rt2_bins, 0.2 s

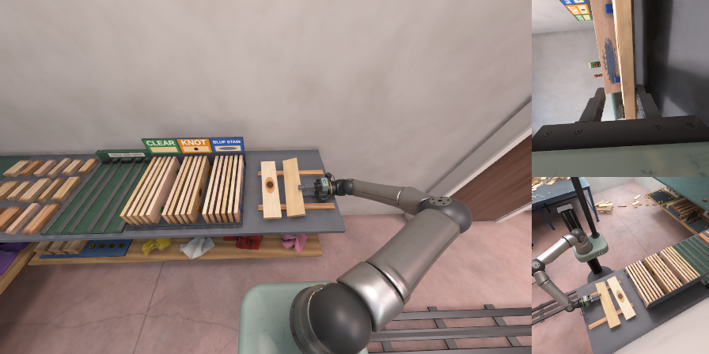R 527 -34 58, 6 98 -18, -1 -18 -98, 45. Base. Camera 12 147 737, 67 -2 -74, -3 -100 0

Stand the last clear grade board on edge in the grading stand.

0 128 128 126 111 123 109 175 128 128 128
